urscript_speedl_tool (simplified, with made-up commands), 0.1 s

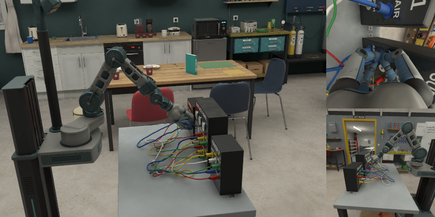R 130 713 1672, 71 68 17, 63 -51 -58, 3, tips 0 -13 155, 7 0 152, 0 10 154, -25 0 160. Base. Camera 862, -1 35 94, 100 3 0

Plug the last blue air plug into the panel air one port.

speedl(in_tool([-0.001, 0.005, 0.005, 0.13, 0.10, -0.14]), a=5)
rq_move(255)
set_thumb([0.000, 0.000, 0.000])
set_index([0.000, 0.000, 0.000])
set_middle([0.000, 0.000, 0.000])
set_ring([0.000, 0.000, 0.000])
set_base([0.000, 0.000, 0.00])
